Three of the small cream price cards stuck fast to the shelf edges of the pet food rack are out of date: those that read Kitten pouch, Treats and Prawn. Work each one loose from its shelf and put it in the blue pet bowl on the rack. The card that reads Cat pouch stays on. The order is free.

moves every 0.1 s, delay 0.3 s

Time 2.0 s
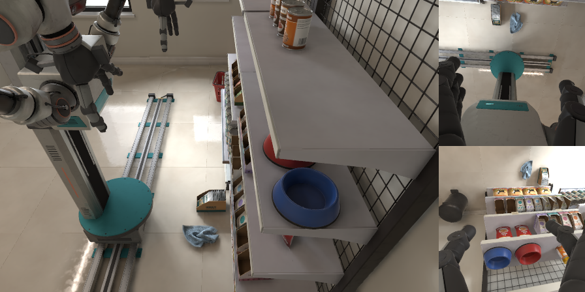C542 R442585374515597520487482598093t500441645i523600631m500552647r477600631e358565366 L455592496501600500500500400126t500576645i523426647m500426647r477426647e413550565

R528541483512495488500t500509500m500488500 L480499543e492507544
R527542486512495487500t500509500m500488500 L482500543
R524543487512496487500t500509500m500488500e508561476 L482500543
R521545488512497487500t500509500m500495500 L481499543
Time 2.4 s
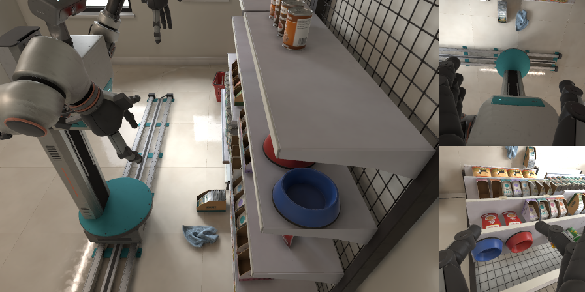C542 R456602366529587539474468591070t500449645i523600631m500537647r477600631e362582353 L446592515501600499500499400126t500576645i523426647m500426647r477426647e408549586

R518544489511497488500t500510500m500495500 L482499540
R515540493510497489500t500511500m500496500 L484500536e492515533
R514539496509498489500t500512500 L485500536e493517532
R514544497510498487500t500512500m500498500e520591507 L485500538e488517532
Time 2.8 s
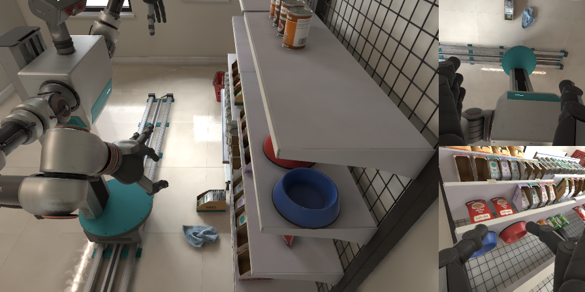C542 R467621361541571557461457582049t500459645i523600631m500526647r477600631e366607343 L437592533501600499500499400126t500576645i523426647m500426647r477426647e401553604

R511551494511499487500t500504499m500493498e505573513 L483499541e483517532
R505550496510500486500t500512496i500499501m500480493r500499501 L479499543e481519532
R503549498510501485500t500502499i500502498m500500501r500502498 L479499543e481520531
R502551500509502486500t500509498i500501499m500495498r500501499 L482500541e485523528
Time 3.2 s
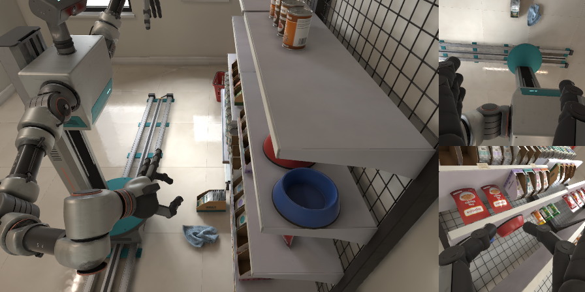C542 R473640359550553569450453573033t500471645i523600631m500522647r477600631e374645343 L430592550501600499500499400126t500576645i523426647m500426647r477426647e396560619

R501553501509503486500t500499501i500503497m500511503r500503497 L485500536
R498553502509503485500 L489500527
R495552503508504485500i500504496r500504496 L492499517e487506509
R492552504508506485500 L496499508e489499503
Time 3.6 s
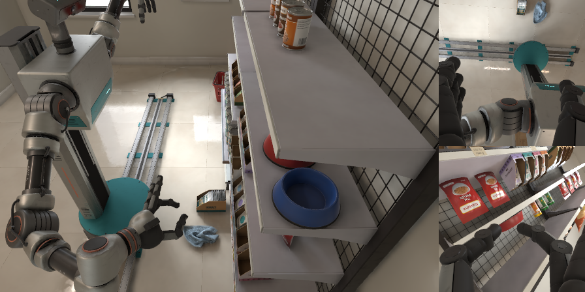C542 R475662359561530574441455567018t500478643i523600632m500514644r477600632e373672352 L421592568501600499500499400126t500576645i523426647m500426647r477426647e388570633

R490552506508507486500
R489552509508507486500
R488552511508507486500
R487550513508508486500e498531546
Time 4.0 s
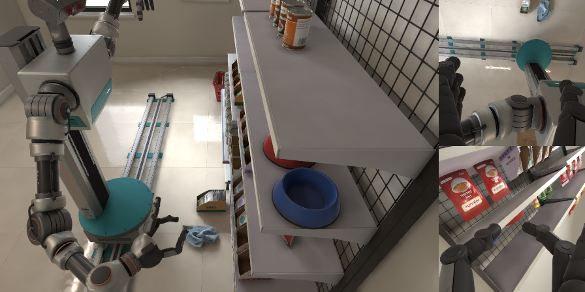C542 R472684360570505571436460566028t500476644i523600632m500522646r477600632e368694367 L418592574500600500500500400126t500576645i523426647m500426647r477426647e382574638

R486548515508509487500e500527546
R485547517508509487500e501522544
R485545519508510488500e503518541
R486543521508510488500
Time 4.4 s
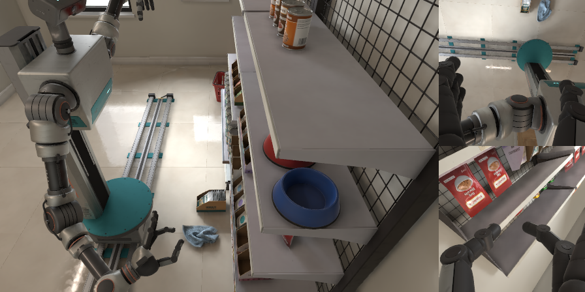C542 R466706365576480562436465569028t500476644i523600632m500522646r477600632e365709387 L418592574500600500500500400126t500576645i523426647m500426647r477426647e382574638

R486541523508510488500
R486537524508511489500
R487532523507510491500
R491524518505507493500
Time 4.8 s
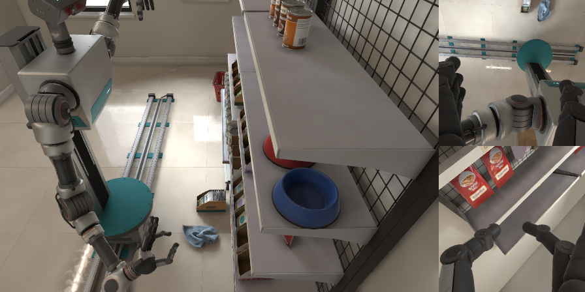C542 R460725373579459546440468574028t500476644i523600632m500522646r477600632e366717405 L418592574500600500500500400126t500576645i523426647m500426647r477426647e382574638

R494515511503504496500
R497507505501502498500
hold
hold
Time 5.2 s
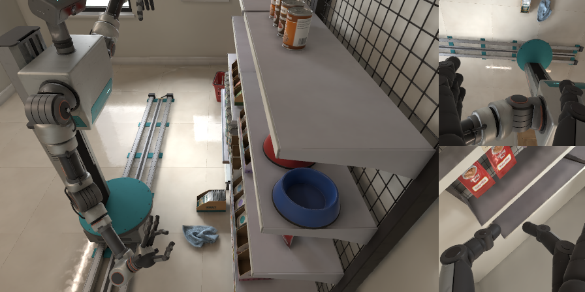C542 R455738381578445531447468578028t500476644i523600632m500522646r477600632e369720417 L418592574500600500500500400126t500576645i523426647m500426647r477426647e382574638

B500500501
B500497508
B500493521
B500489535
B500485547
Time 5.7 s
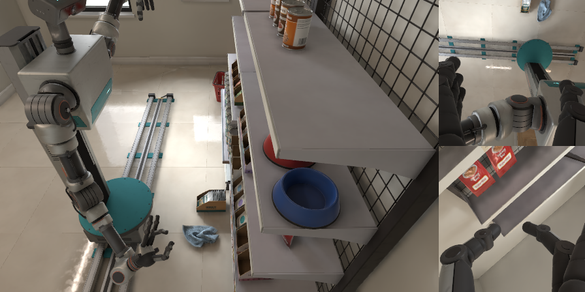C542 R454739382577444530447468579028t500476644i523600632m500522646r477600632e370720418 L418592574500600500500500400126t500576645i523426647m500426647r477426647e382574638

B499481557
B498479565
B497477570
B496476573
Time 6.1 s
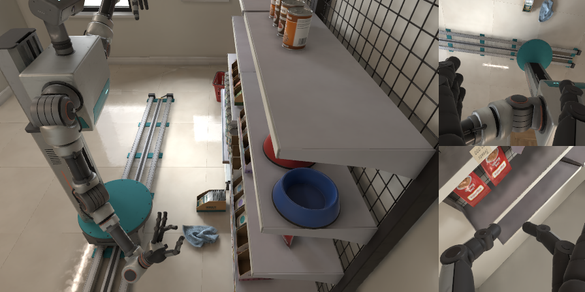C542 R465738389574444537440468573028t500476644i523600632m500522646r477600632e378720417 L411592577500600500510500400126t500576645i523426647m500426647r477426647e369574637

B495477573
B493479569
B492481563
B493484555
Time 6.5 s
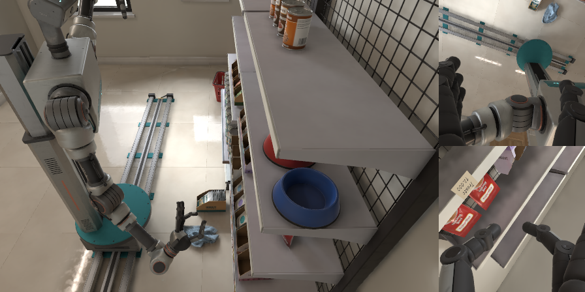C542 R485738406565444552426468559028t500476644i523600632m500522646r477600632e394720415 L392592578500600500530500405126t500576645i523426647m500426647r477426647e339574628

B494487544
R501501500500500501500 B496491532
B497495518
hold
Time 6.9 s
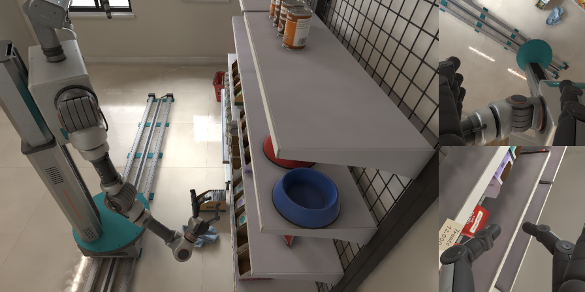C542 R497738426553444563415468543028t500476644i523600632m500522646r477600632e406720417 L373592576500600500548500412126t500576645i523426647m500426647r477426647e311574615

hold
hold
hold
hold
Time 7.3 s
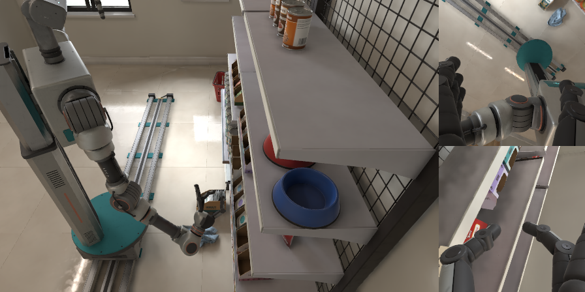C542 R501739432550444567413468537028t500476644i523600632m500522646r477600632e410720418 L366592575500600500554500416126t500576645i523426647m500426647r477426647e302574609

hold
hold
hold
hold
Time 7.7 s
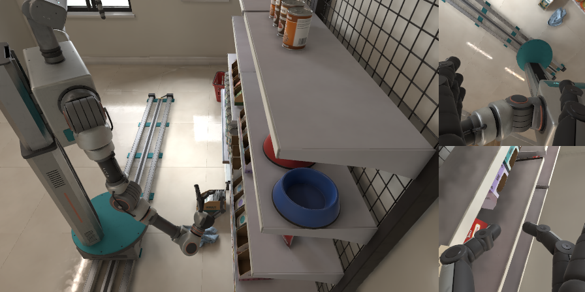C542 R501739432550444567413468538028t500476644i523600632m500522646r477600632e410720418 L367592575500600500554500416126t500576645i523426647m500426647r477426647e302574610

R500501500 L500501500
R500505500e500505500 L500505500e500505500
R500509500e499510500 L500509500e500509500
R500512500e499514500 L500512500e500513500
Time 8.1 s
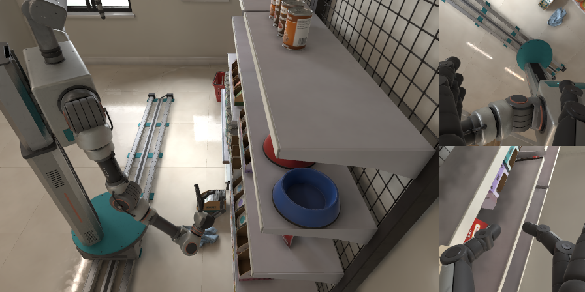C542 R501739432550444567413468538028t500476644i523600632m500522646r477600632e410720418 L367592575500600500554500416126t500576645i523426647m500426647r477426647e302574610

R500516500e500516500 L500516500e500516500
R500520500e501519500 L500520500e500519500
R500522500e502520500 L500522500e500521501
R500525500e505519499 L500525500e499523502
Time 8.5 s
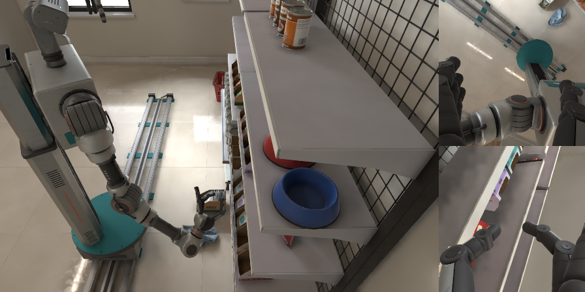C542 R501742432550444567413468538028t500476644i523600632m500522646r477600632e410724418 L367595575500600500554500416126t500576645i523426647m500426647r477426647e302578610

R501523500e503519499 L500523500e500522501
R500521500e501520500 L500521500e500521500
R500520500e500520500 L500520500e500520500
R500519500e498520500 L500519500e500519500
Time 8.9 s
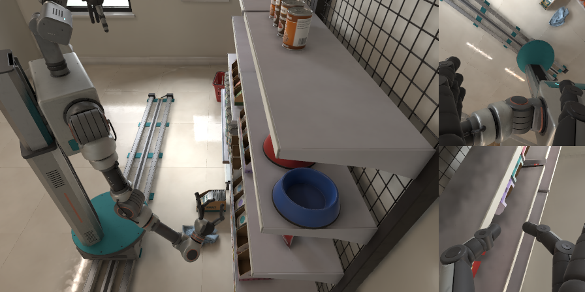C542 R501754432550444567413468538028t500476644i523600632m500522646r477600632e411732417 L367607575500600500554500416126t500576645i523426647m500426647r477426647e302587610

R500519500e499520500 L500519500e500520500
R500521501e500520500 L500520500e500520500
R500520501e499520500 L500520500e500520500
R500520500e500520500 L500520500e500520500
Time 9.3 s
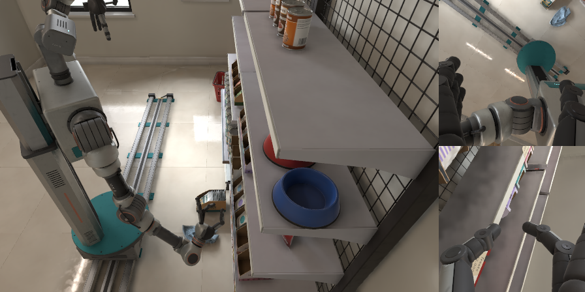C542 R501762432550444567413468538028t500476644i523600632m500522646r477600632e411741417 L367616575500600500554500416126t500576645i523426647m500426647r477426647e302596610

R500520499e500520500 L500520500e500520500
R500519500e499521501 L500519500e500520500
R500521500e500521500 L500520500e500520500
R500521500e500521500 L500520500e500520500
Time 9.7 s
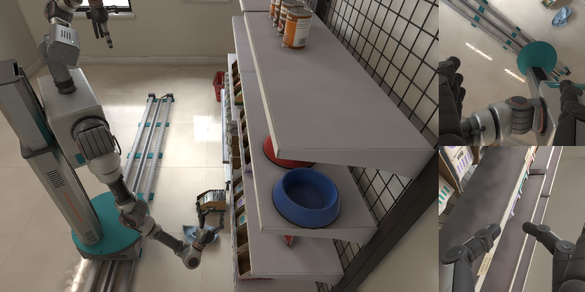C542 R501772432550444567413468538028t500476644i523600632m500522646r477600632e411750417 L367625575500600500554500416126t500576645i523426647m500426647r477426647e302605610

R500519500e499521500 L500520500e500520500
R500520500e500520500 L500521500e500520500
R500520500e500520500 L500520500e500520500
R500519500e499520500 L500519500e500520500
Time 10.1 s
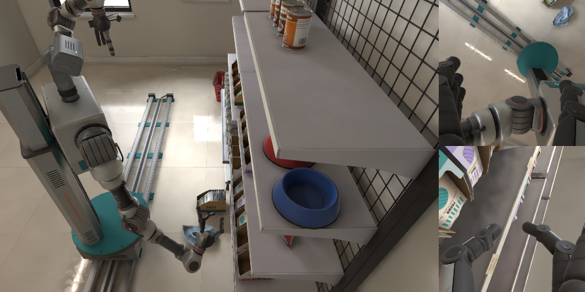C542 R501780432550444567413468538028t500476644i523600632m500522646r477600632e412759417 L367634575500600500554500416126t500576645i523426647m500426647r477426647e302614610

R500520500e500520500 L500520500e500520500
R500520500e500520500 L500520500e500520500
R500520500e500520500 L500520500e500520500
R500520500e500520500 L500520500e500520500
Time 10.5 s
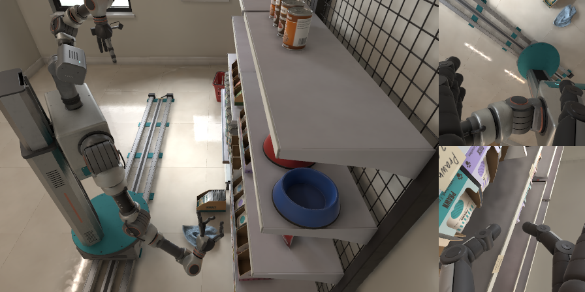C542 R501789432550444567413468538028t500476644i523600632m500522646r477600632e411768417 L367642575500600500554500416126t500576645i523426647m500426647r477426647e302623610

R500520500e500520500 L500520500e500520500
R500520500e499520500 L500520500e500520500
R500520500e500520500 L500520500e500520500
R500520500e500520500 L500520500e500520500
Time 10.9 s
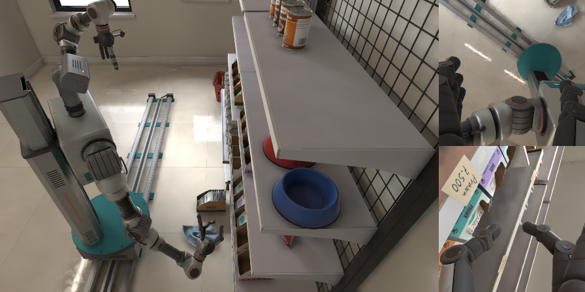C542 R501798432550444567413468538028t500476644i523600632m500522646r477600632e411777417 L367651575500600500554500416126t500576645i523426647m500426647r477426647e302632610

R500519500e499520500 L500519500e500520500
R500519500e499520500 L500519500e500519500
R500519500e499520501 L500519500e500519500
R500519500e499520501 L500518500e500519499
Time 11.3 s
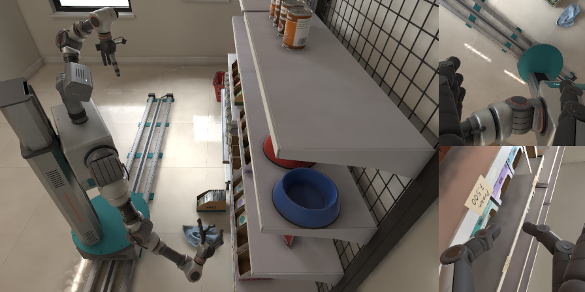C542 R501807432550444567413468538028t500476644i523600632m500522646r477600632e411786417 L367660575500600500554500416126t500576645i523426647m500426647r477426647e302640610

R500517500e497521501 L500516500e501518499
R500513500e495519501 L500513500e501516498
R500509500e496513500 L500509500e500511499
R500505500e499506500 L500505500
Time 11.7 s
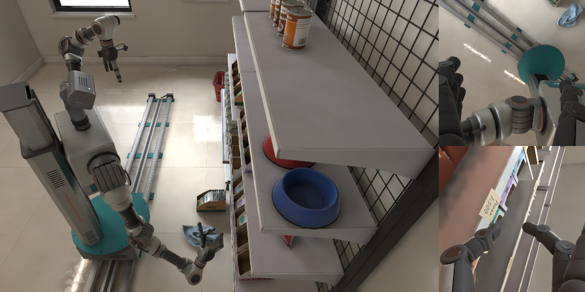C542 R501815432550444567413468538028t500476644i523600632m500522646r477600632e411795418 L367668575500600500554500416126t500576645i523426647m500426647r477426647e302649610

hold
hold
hold
hold
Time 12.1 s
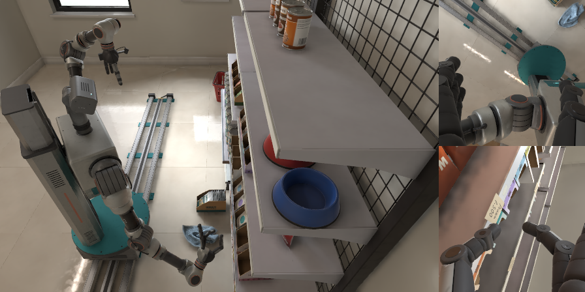C542 R501818432550444567413468538028t500476644i523600632m500522646r477600632e409801418 L367671575500600500554500416126t500576645i523426647m500426647r477426647e302654610

R506499500
R514498501
R524497502
R530496504
R531495506
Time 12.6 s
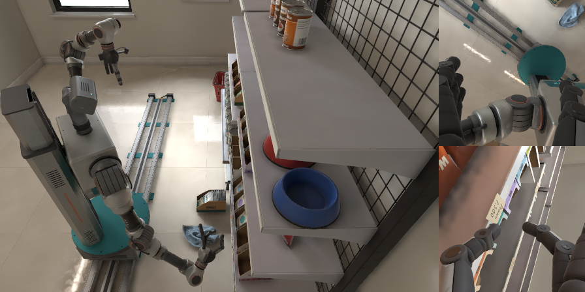C542 R502818432550444567413468538028t500476644i523600632m500522646r477600632e411800418 L367672575500600500554500416126t500576645i523426647m500426647r477426647e302654610

R527494507t500501500i500503497m500498500r500503497
R519493508t500504500m500496500
R512492508m500496500
R506491508i500503497m500496500r500503497
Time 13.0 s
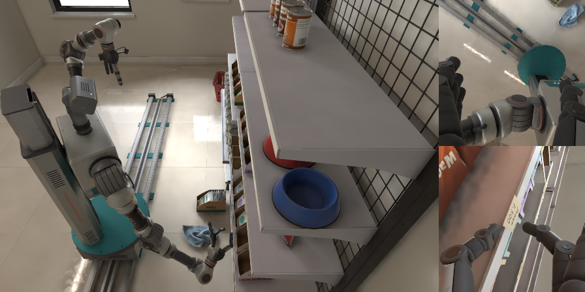C542 R515816435549444567413468538028t500476644i523600632m500522646r477600632e423797418 L367672575500600500554500416126t500576645i523426647m500426647r477426647e302654610

R503490506t500504500m500496500
R501493504500500500500m500496500
R499496502t500504500m500496500
R499498501m500496500
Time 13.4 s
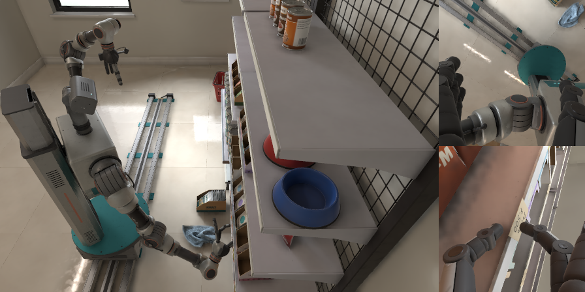C542 R519812438550444567413468538020t500479644i523599632m500518646r477599632e426797420 L367672575500600500554500416126t500576645i523426647m500426647r477426647e302654610

Rt500503500m500496500
Rt500503500m500496500
Rt500504500m500496500
Rt500499500m500496500
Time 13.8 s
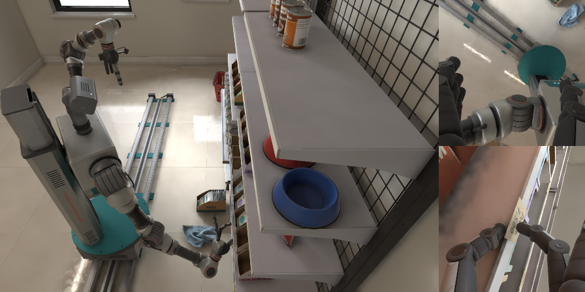C542 R519810439550444567413468538012t500483644i523599632m500513646r477599633e424797420 L367672575500600500554500416126t500576645i523426647m500426647r477426647e302654610

Rm500495500
Rt500498500m500498500
Rt500504499i500503497m500494497r500503497
Rt500508498i500499500m500490495r500499500
Rt500506498i500498502m500493496r500498502
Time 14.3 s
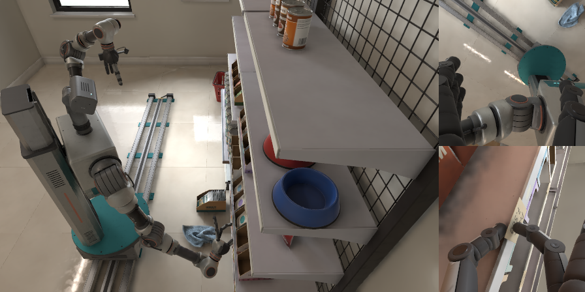C542 R519810439549444567413468538007t500483645i523599632m500508647r477599633e424797420 L367672575500600500554500416126t500576645i523426647m500426647r477426647e302654610

Rt500506498i500498502m500492496r500498502
Ri500498501m500491496r500498501
R500501500i500496503r500496503
R499501500i500495503r500495503
R498502500i500494504r500494504
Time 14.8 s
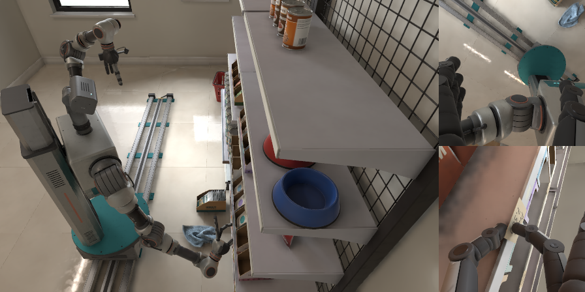C542 R519810439549444567413468538004t500485644i523595636m500507646r477595636e424797420 L367672575500600500554500416126t500576645i523426647m500426647r477426647e302654610

R497502500
R496502500t500506498i500495503m500494498r500495503
R494502499
R491502498t500506498i500496502r500496502
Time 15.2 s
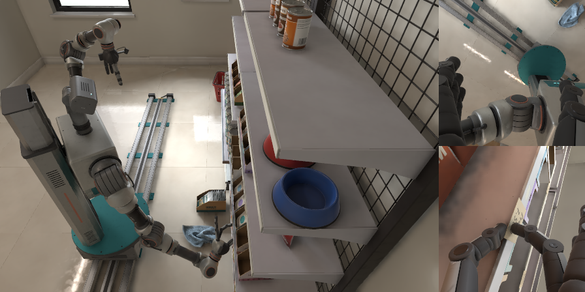C542 R519811439549444567413468537001t500486644i523590639m500505645r477590639e423797420 L367672575500600500554500416126t500576645i523426647m500426647r477426647e302654610

R485502497i500497502m500495498r500497502
R481502496t500506498i500497501m500493497r500497501
R484502497t500504499m500494497
R488501497m500493497
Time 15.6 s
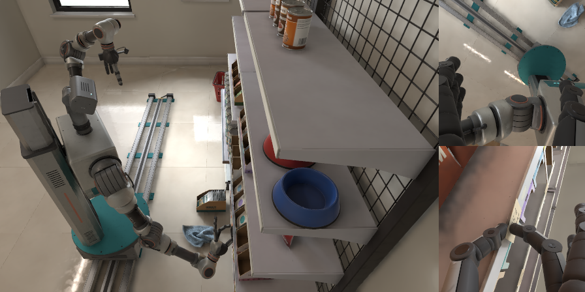C542 R516812439549444567413468538000t500487644i523585642m500503645r477585642e421798420 L367672575500600500554500416126t500576645i523426647m500426647r477426647e302654610

Rt500504499i500497501r500497501
R498500500i500496502r500496502
hold
hold
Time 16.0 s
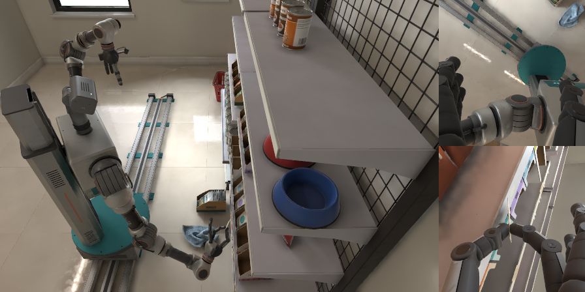C542 R510812437550444567413468538000t500489644i523582643m500503645r477582643e414800420 L367672575500600500554500416126t500576645i523426647m500426647r477426647e302654610

R500492497499500501500
R500483494497501502500e485502501
R500470489496503503500
R500459485494504504500
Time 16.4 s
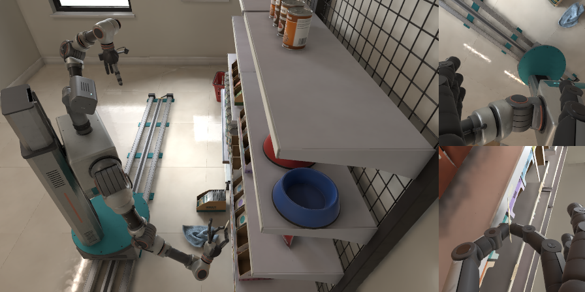C542 R509813437550444567413468538000t500489644i523578645m500503645r477578645e413800420 L367672575500600500554500416126t500576645i523426647m500426647r477426647e302654610

R499453482493504505500t500505498m500491496
R499450481493504505500t500507498m500489495
R499449481493505505500t500508497m500487494
R499449481493505505500t500509496m500485492e485497480
